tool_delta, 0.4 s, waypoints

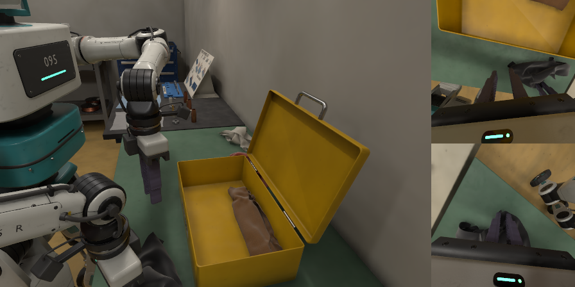R -161 498 280, 1 100 0, -68 1 74, 14. L -140 384 472, 0 100 0, 55 0 -84, 31. Base. Camera 511, 1 46 89, 100 -3 0

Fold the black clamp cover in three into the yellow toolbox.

R501503503500500500499 L500500500 B500500500
